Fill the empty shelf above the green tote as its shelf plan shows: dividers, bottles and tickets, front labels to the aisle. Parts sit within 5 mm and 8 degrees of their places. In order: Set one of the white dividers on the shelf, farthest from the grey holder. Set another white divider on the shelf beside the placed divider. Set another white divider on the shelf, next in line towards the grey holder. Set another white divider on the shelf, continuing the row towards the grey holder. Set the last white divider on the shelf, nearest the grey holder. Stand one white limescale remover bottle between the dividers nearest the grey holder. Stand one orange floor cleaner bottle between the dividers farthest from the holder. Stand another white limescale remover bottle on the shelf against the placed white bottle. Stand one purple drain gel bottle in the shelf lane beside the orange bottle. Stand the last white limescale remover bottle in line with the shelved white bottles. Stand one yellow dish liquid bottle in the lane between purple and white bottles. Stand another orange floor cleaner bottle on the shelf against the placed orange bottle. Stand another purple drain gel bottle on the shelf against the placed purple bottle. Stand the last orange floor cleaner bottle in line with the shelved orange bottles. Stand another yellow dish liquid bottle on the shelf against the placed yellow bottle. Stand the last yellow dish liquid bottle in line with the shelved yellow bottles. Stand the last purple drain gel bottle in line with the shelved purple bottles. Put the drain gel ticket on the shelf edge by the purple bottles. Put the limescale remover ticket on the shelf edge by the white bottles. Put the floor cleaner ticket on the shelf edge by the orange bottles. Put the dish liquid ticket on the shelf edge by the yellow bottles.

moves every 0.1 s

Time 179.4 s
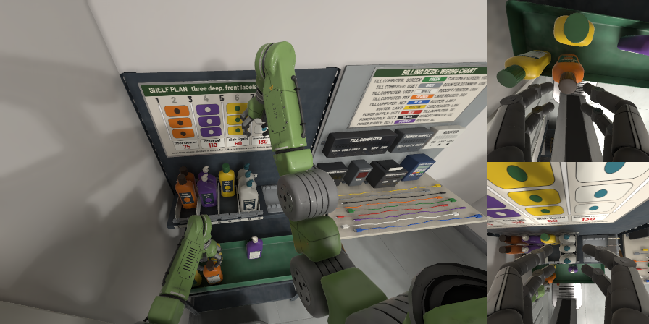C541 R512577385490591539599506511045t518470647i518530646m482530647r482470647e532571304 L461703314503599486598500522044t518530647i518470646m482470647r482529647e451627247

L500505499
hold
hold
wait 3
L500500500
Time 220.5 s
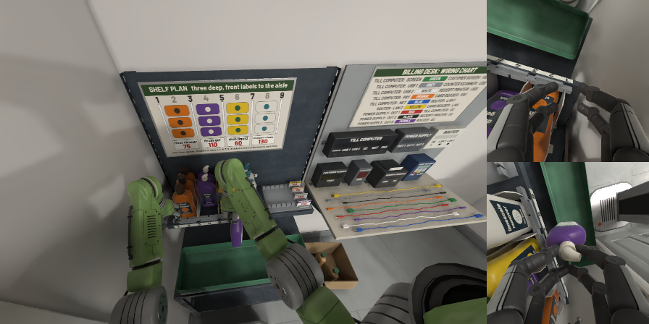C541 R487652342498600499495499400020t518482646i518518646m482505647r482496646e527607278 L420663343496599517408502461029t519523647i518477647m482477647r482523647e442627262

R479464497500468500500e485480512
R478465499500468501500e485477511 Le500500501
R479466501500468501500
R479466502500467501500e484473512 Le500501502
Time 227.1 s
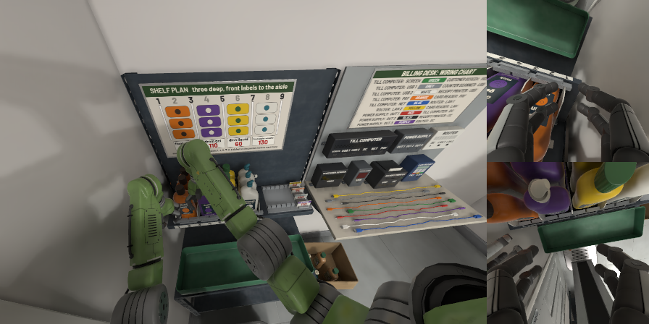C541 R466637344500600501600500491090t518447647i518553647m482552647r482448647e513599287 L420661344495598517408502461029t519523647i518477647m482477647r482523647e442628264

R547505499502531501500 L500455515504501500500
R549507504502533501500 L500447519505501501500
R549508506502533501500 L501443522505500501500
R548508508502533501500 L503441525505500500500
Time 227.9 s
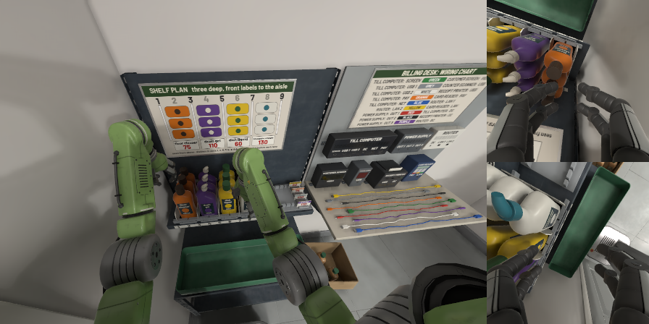C541 R505643349498600509552509415090t518447647i518553647m482552647r482448647e533614279 L420616364494595529407506463029t519523647i518477647m482477647r482523647e438601284

R546508509502532503500 L504454522505500501500
R545509510502532503500 L503466516504500501500
R545509510502532503500 L502477510503500501500
R545509510502531504500 L501489504e502486499
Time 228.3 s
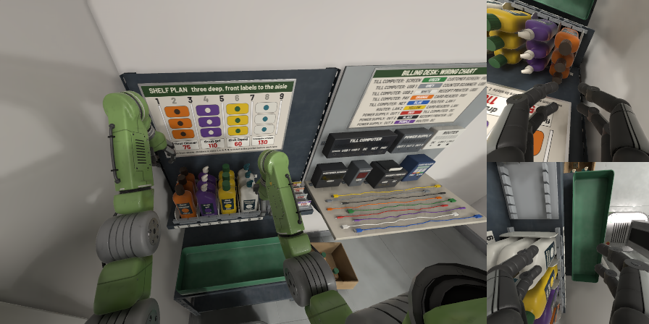C541 R523647354497599513507513401090t518447647i518553647m482552647r482448647e540621279 L421602372493594534407507463029t519523647i518477647m482477647r482523647e438591291

R544510511503531504500e508511503 L500495500502500500500e501491495
R543510512503531505500
R543511512503532505500 L500499498
R543512513503532505500
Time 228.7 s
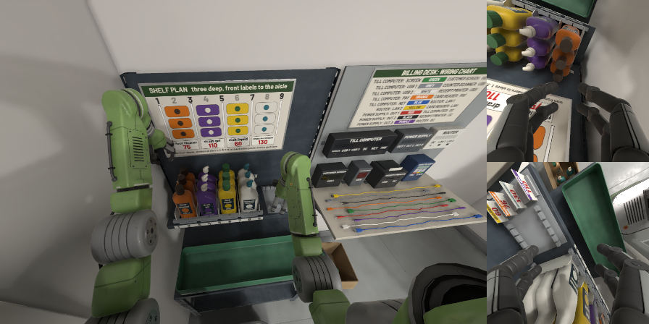C541 R540651359497598517467515407090t518447647i518553647m482552647r482447647e546626280 L421600372493593535407507463029t519523647i518477647m482477647r482523647e438588290

R543513513503531506500
R543513513503531506500
R542513513503531507500
R542515513503531507500
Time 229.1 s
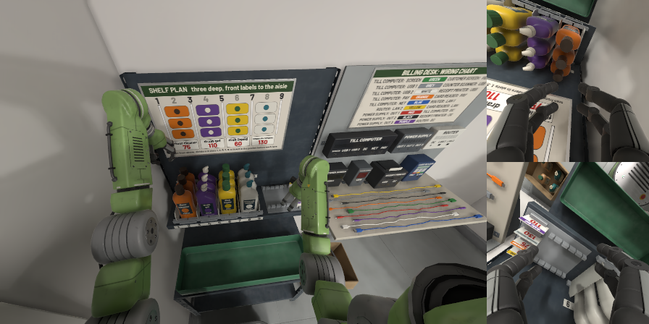C541 R560658365496597522424512436090t518447647i518553647m482552647r482447647e553632283 L421600372493593535407507463029t519523647i518477647m482477647r482523647e438589290

R542517513503531507500
R541522513503530508500
R539526512503529508500
R530529509502522506500
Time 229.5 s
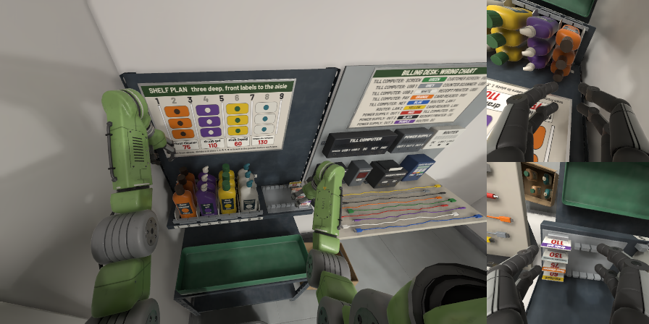C541 R577667372496596527403503476090t518447647i518553647m482552647r482447647e559636286 L421600372493593535407507463029t519523647i518477647m482477647r482523647e438589290

R518528506502514503500
R508521502502507501500
R502512499
R499504498
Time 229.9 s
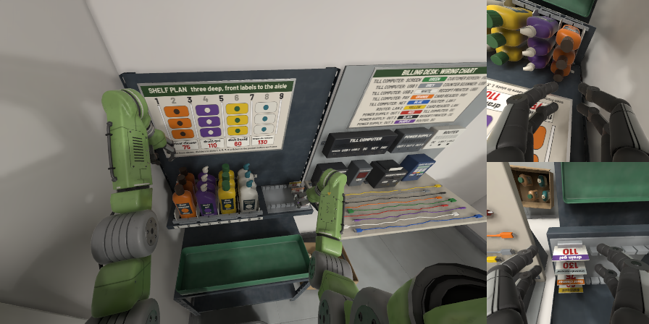C541 R583676373496596529401499489090t518447647i518553647m482552647r482447647e561638285 L421600372493593535407507463029t519523647i518477647m482477647r482523647e438588290

hold
hold
hold
Re500488500
Re500488500
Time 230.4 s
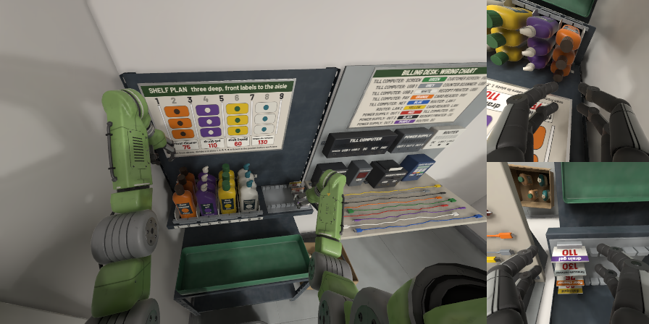C541 R582677373497596529401500489090t518447647i518553647m482552647r482447647e560638285 L421600372493593535407507463029t519523647i518477647m482477647r482523647e438588290

R498500499
R497500500 L499499498
hold
hold
hold
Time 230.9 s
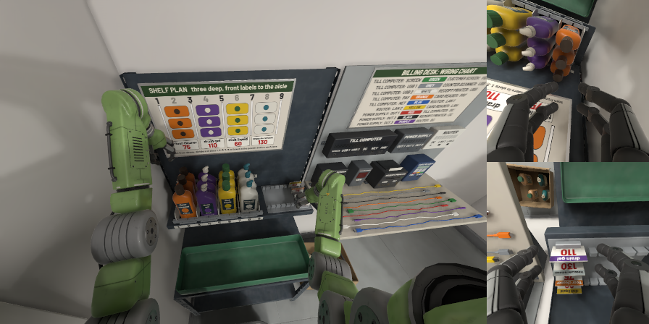C541 R582677374497596529401500489090t518447647i518553647m482552647r482447647e560638285 L421600372493593535407507463029t519523647i518477647m482477647r482523647e438588290

R499507499500501500500
R497515500
R498515500
R499509500
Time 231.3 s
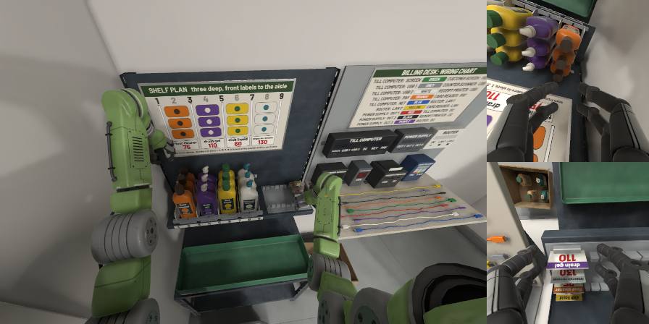C541 R581682374497596529401500489090t518447647i518553647m482552647r482447647e560639284 L421600372493593535407507463029t519523647i518477647m482477647r482523647e438588290

R500504499
hold
hold
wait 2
Rt500509500i500494500m500495500r500505500
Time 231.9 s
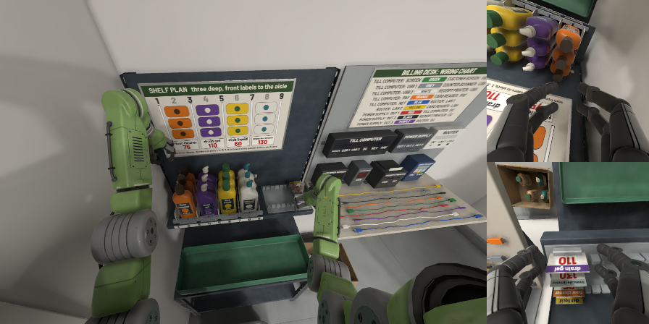C541 R581683374497596529401500489090t518447647i518553647m482552647r482447647e560640284 L421600372493593535407507463029t519523647i518477647m482477647r482523647e438588290

R500499498i500489500m500489500r500511500
Rt500506500i500488500m500489500r500512500
Rt500506500i500495500m500496500r500505500
Rt500496500
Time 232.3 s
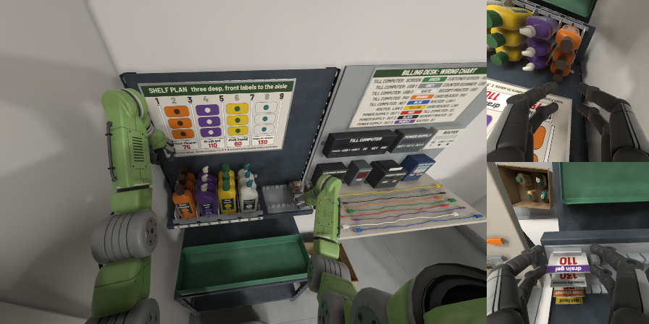C541 R581683374497596529401500489070t518456647i518542647m482543647r482457647e560640284 L421600372493593535407507463029t519523647i518477647m482477647r482523647e438588290

R500499499t500498500i500495500m500494500r500505500
Rt500501500i500489499m500488499r500511499
R500497499t500508499i500485498m500484498r500516498
R500490499m500485498
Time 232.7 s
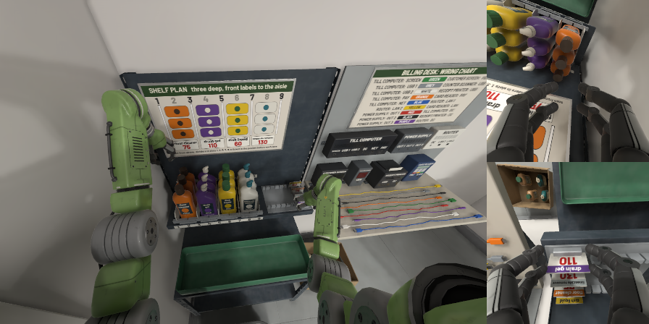C541 R581683374497596529401500489059t518458647i518532646m482542647r482458647e560640284 L421600372493593535407507463029t519523647i518477647m482477647r482523647e438588290

R499481498t500504500
R494473497t500499501i500511502m500498500r500502500
R485471495500499500500i500513502
R468474491t500499500m500497500r500503500
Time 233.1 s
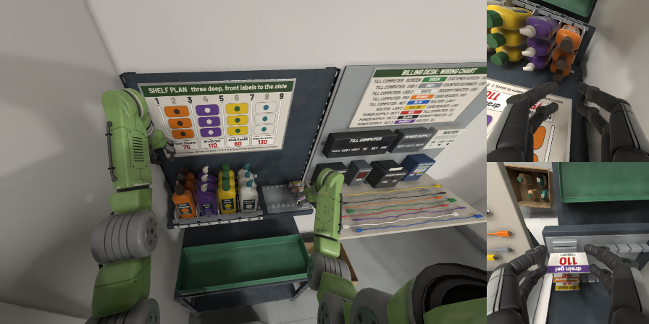C541 R579673373497595530401500489060t518460647i518536647m482542647r482458647e559638284 L421600372493593535407507463029t519523647i518477647m482477647r482523647e438588290

R452479487499499500500 L499500498
R442486484499498500500m500496500r500504500
R438490483m500495500r500505500
R437494482
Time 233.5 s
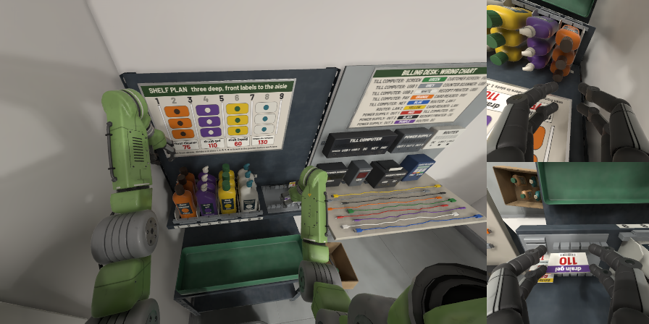C541 R557667367497596529401501487064t518460647i518540647m482542647r482458647e551640280 L421600372493593535407507463029t519523647i518477647m482477647r482523647e438589290

R437496483499498501500m500494500r500506500
R437498484
R437498485r500507500
R437499486m500493499
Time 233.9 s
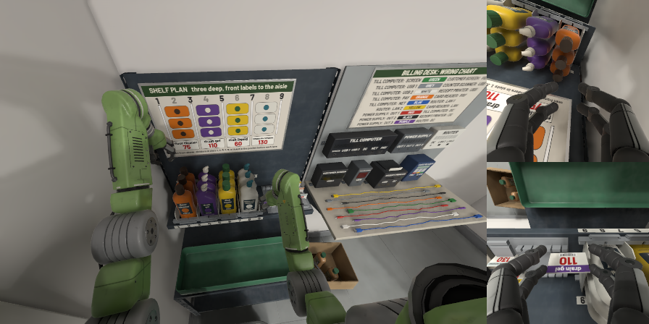C541 R530665361496596529401500486064t518460647i518540647m482542647r482458647e543641275 L421600372493593535407507463029t519523647i518477647m482477647r482523647e438589290

R436500487
R436501487m500492499r500508499
R437501487500500500500
R437502489501501501500m500492499
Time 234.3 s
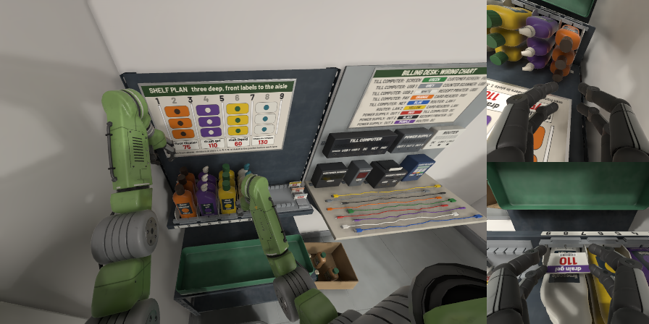C541 R504666356497596529401501486064t518460647i518540647m482542647r482458647e534641275 L421600372493593535407507463029t519523647i518477647m482477647r482523647e438589290

R437503489r500509499
R437504490500501501500m500491499
R437504491
R439508492m500490500r500510499
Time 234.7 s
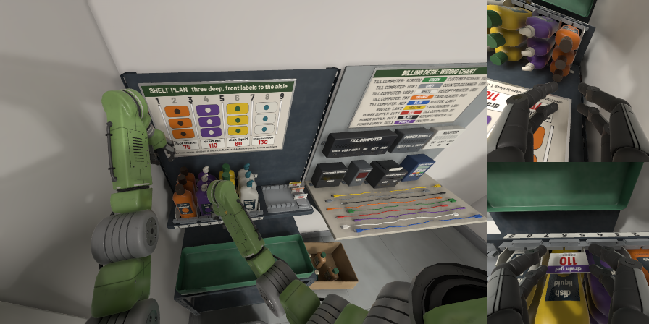C541 R477668352497596529401501488064t518460647i518540647m482542646r482458647e522638278 L421600372493593535407507463029t519523647i518477647m482477647r482523647e438589290

R444512493500501501500
R458517497
R473519501m500489499r500510499
R488516503r500511499
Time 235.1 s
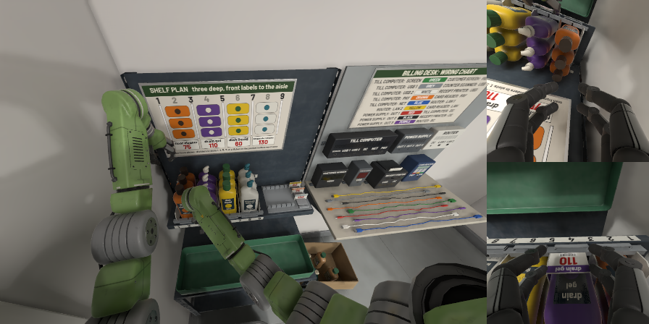C541 R458675351498596528401501489064t518460647i518540647m482542647r482458647e513635280 L421601372493593535407507463029t519523647i518477647m482477647r482523647e439589290

R497509502m500488499
R502504501
Rr500512499
Rm500487499
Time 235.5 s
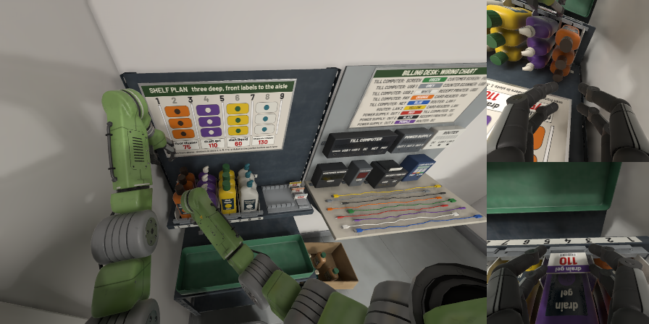C541 R457677352497596529401500489064t518460647i518540647m482542647r482458647e512635281 L421600372493593535407507463029t519523647i518477647m482477647r482523647e438589290

Rm500487498
hold
Rm500487498r500513499
R502500499
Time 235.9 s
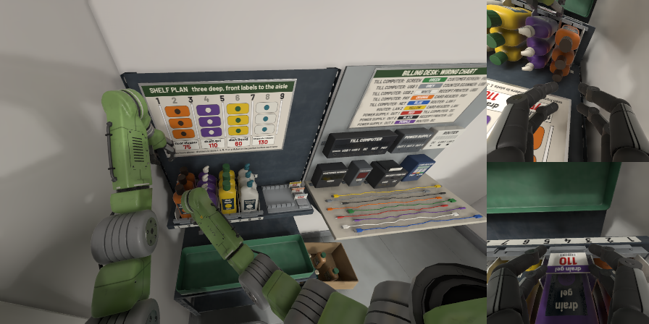C541 R457677352497596529401500489064t518460647i518540647m482541646r482458647e512635281 L421601372493593535407507463029t519523647i518477647m482477647r482523647e438589290

Rm500486499
Rr500514499
Rr500514498
Rm500486498r500515498
hold
Rm500485498r500515498
R501499499r500516498
R502499499
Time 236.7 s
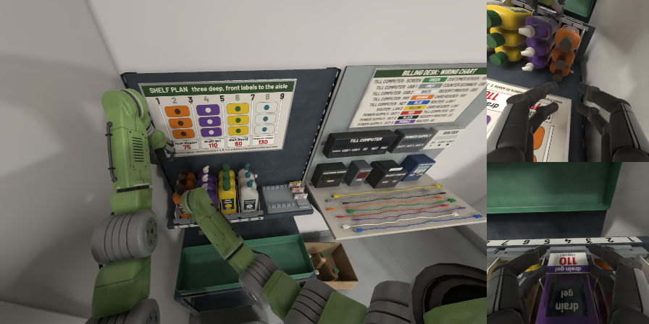C541 R457678352497596529401500489064t518460647i518540647m482541647r482458647e512635281 L421600372493593535407507463029t519523647i518477647m482477647r482523647e438589290

hold
R502499499m500484498
Rr500517498
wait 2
R501502501m500483498r500518498
R500504503
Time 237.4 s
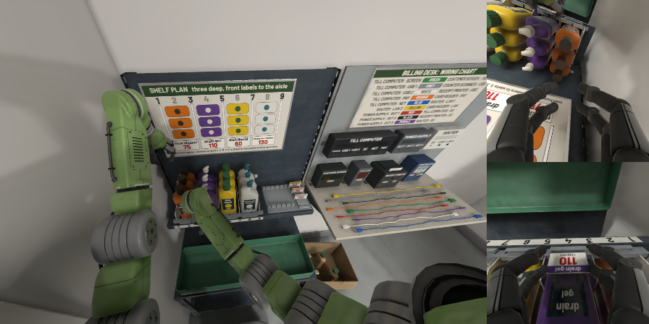C541 R457678352497596529401500489064t518460647i518540647m482541647r482458647e512635281 L421600372493593535407507463029t519523647i518477647m482477647r482523647e438589290

R500505504
R500504504
R501505503m500482498r500519498
R502508500
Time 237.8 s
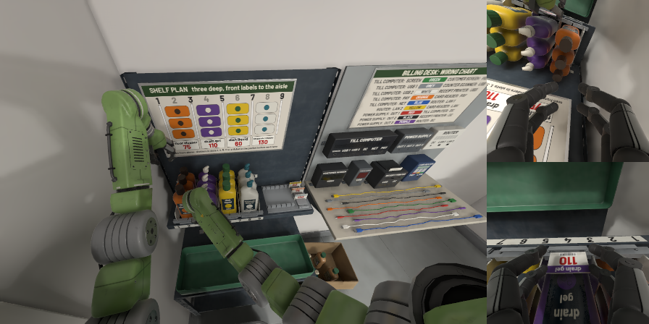C541 R457680354497596529401500489064t518460647i518540647m482541647r482459647e512634282 L421601372493593535407507463029t519523647i518477647m482477647r482523647e438589290

R502510498r500519497
R502509497
R501505498m500481497r500519497
Rr500519497
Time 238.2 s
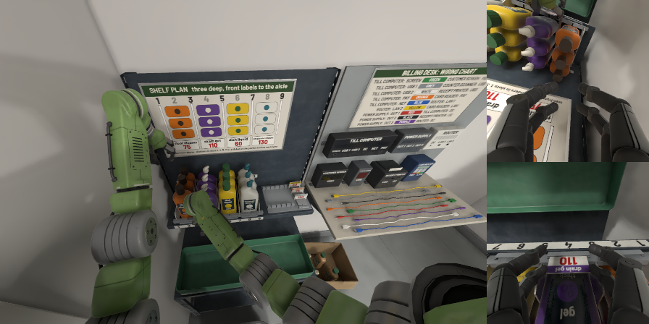C541 R457684354497596529401500489064t518460647i518540647m482542647r482459647e513635281 L421600372493593535407507463029t519523647i518477647m482477647r482523647e438589290

hold
Rm500480497r500520497
hold
Rt500495500i500505500m500485498r500514498
R501499498t500491500i500509500m500490499r500510499
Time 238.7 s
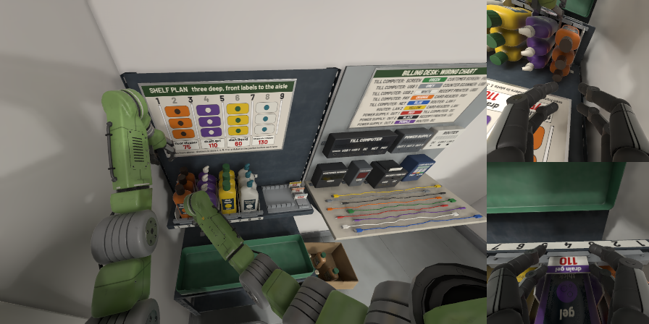C541 R457684354497596529401500489069t518457647i518542647m482542647r482459647e513635281 L421600372493593535407507463029t519523647i518477647m482477647r482523647e438589290

R501498498m500491499r500509499
Rt500496500m500492500r500508500
Rm500493500r500506500
R502499499m500495500r500505500
Rm500496500r500504500
Rm500497500r500503500
